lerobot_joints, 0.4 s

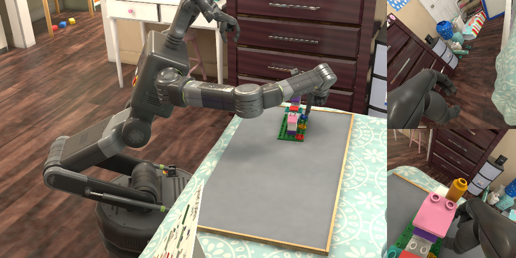R joints 121 42 -93 67 127 -75 -42, 651 -205 61, -21 6 -97, 39 92 -3, 21, tips 15 22 124, 15 72 125, 7 43 75, -10 40 66, -21 39 60. L joints 133 72 -59 140 91 -111 78, 415 279 194, 5 1 -100, -96 -26 -6, 28, tips 15 -25 124, 24 -69 125, 6 -69 125, -10 -40 66, -21 -39 59. Torso joints 49. Base. Camera 135 -1948 1000, 3 87 -49, 100 -7 -5
{"right_j1.pos": 121.4, "right_j2.pos": 42.2, "right_j3.pos": -93.5, "right_j4.pos": 67.0, "right_j5.pos": 127.2, "right_j6.pos": -74.6, "right_j7.pos": -41.8, "right_grip.pos": 22, "right_thumb_x.pos": 14.6, "right_thumb_y.pos": 21.7, "right_thumb_z.pos": 124.3, "right_index_x.pos": 15.2, "right_index_y.pos": 72.2, "right_index_z.pos": 125.3, "right_middle_x.pos": 6.7, "right_middle_y.pos": 43.3, "right_middle_z.pos": 74.6, "right_ring_x.pos": -9.9, "right_ring_y.pos": 40.3, "right_ring_z.pos": 65.8, "right_little_x.pos": -21.5, "right_little_y.pos": 39.4, "right_little_z.pos": 59.9, "left_j1.pos": 133.2, "left_j2.pos": 71.8, "left_j3.pos": -59.3, "left_j4.pos": 140.5, "left_j5.pos": 90.7, "left_j6.pos": -110.6, "left_j7.pos": 78.2, "left_grip.pos": 30, "left_thumb_x.pos": 14.7, "left_thumb_y.pos": -25.3, "left_thumb_z.pos": 124.0, "left_index_x.pos": 23.5, "left_index_y.pos": -68.5, "left_index_z.pos": 125.4, "left_middle_x.pos": 6.1, "left_middle_y.pos": -68.8, "left_middle_z.pos": 125.0, "left_ring_x.pos": -9.8, "left_ring_y.pos": -39.9, "left_ring_z.pos": 65.9, "left_little_x.pos": -21.5, "left_little_y.pos": -39.4, "left_little_z.pos": 59.2, "t1.pos": 49.3, "forward.pos": 0.0, "left.pos": 0.0, "turn_left.pos": 0.0}

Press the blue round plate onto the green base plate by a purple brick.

{"right_j1.pos": 127.2, "right_j2.pos": 48.2, "right_j3.pos": -93.8, "right_j4.pos": 54.9, "right_j5.pos": 128.1, "right_j6.pos": -81.9, "right_j7.pos": -40.2, "right_grip.pos": 34, "right_thumb_x.pos": 15.6, "right_thumb_y.pos": 14.7, "right_thumb_z.pos": 124.3, "right_index_x.pos": 15.2, "right_index_y.pos": 79.3, "right_index_z.pos": 125.2, "right_middle_x.pos": 6.6, "right_middle_y.pos": 43.3, "right_middle_z.pos": 74.7, "right_ring_x.pos": -9.9, "right_ring_y.pos": 40.3, "right_ring_z.pos": 65.9, "right_little_x.pos": -21.3, "right_little_y.pos": 39.4, "right_little_z.pos": 59.9, "left_j1.pos": 132.8, "left_j2.pos": 71.9, "left_j3.pos": -59.6, "left_j4.pos": 140.6, "left_j5.pos": 90.4, "left_j6.pos": -110.3, "left_j7.pos": 78.2, "left_grip.pos": 29, "left_thumb_x.pos": 14.8, "left_thumb_y.pos": -25.8, "left_thumb_z.pos": 123.9, "left_index_x.pos": 23.5, "left_index_y.pos": -68.9, "left_index_z.pos": 125.4, "left_middle_x.pos": 6.0, "left_middle_y.pos": -68.7, "left_middle_z.pos": 124.9, "left_ring_x.pos": -9.8, "left_ring_y.pos": -39.8, "left_ring_z.pos": 65.9, "left_little_x.pos": -21.4, "left_little_y.pos": -39.6, "left_little_z.pos": 59.3, "t1.pos": 50.4, "forward.pos": -0.1, "left.pos": 0.0, "turn_left.pos": 0.0}
